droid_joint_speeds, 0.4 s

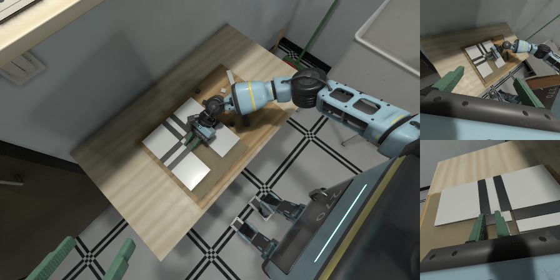R joints 77 17 -96 61 -50 40 -76, 527 28 38, 1 78 -63, 100 -1 0, 22. L joints 13 109 16 113 -37 59 -18, 389 314 457, 38 -64 -67, -70 -67 25, 110. Torso joints 510. Base. Camera 294 136 806, 23 -23 -95, -73 -68 -1

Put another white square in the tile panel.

[0.07, 0.06, -0.05, 0.12, 0.01, -0.05, 0.09, 0.67, 0.00, 0.00, 0.00, 0.00, 0.00, 0.00, 0.00, 0.00, 0.001, 0.000, 0.000, 0.000]
